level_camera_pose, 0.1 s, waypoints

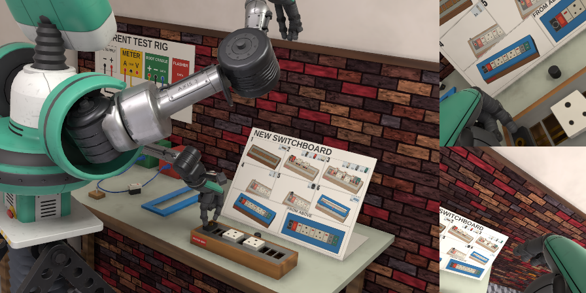R 121 137 1283, 0 100 0, 80 0 60, 96, tips 15 -12 123, 21 106 124, 4 106 125, -13 107 122, -28 104 102. L 16 673 1413, -1 100 0, -59 -1 -81, 17, tips 15 -24 124, 15 -68 125, 6 -43 74, -10 -40 66, -22 -39 59. Base. Camera 744, 2 31 95, 100 -6 0
R530534571500600500580500560096t500500500i500500500m500500500r500500500l500500500 L504668603499600500441499419017t500500500i500500500m500500500r500500500l500500500 B500500500

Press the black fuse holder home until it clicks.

R530535571500600500580500560096 L504669603500600500441500419009t500497499i500504500m500500499l501500499
